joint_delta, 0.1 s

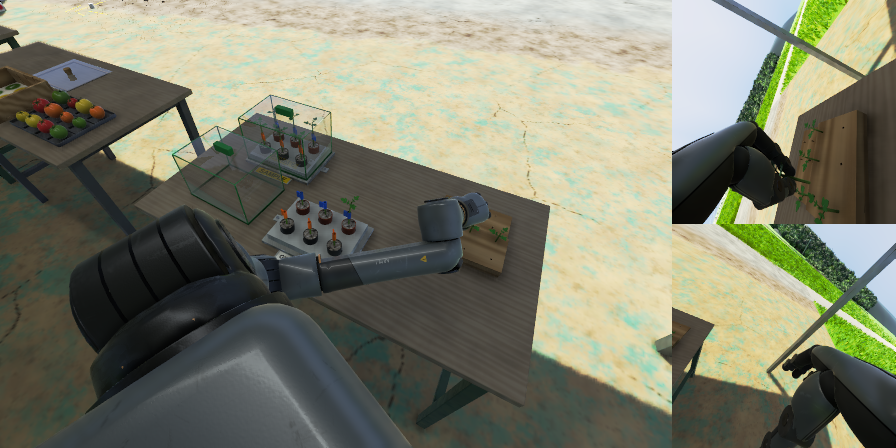R joints 60 93 -18 118 92 -93 44, 514 -304 1390, 0 0 -100, 100 0 0, 96, tips 17 -13 122, 29 106 123, 6 107 125, -18 107 121. L joints 10 28 -26 99 -12 -50 18, 638 251 950, 38 37 -85, -91 33 -26, 0, tips 17 -35 123, 24 -52 125, 6 -44 72, -13 -40 64. Torso joints 766. Base. Head 52 50. Camera 99 60 1516, 40 50 -77, 78 -62 0

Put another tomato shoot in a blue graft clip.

R499501500500500501500500t500500500 L444531541581506457504500t500499500i500502499m500500500r500500500 B500500500
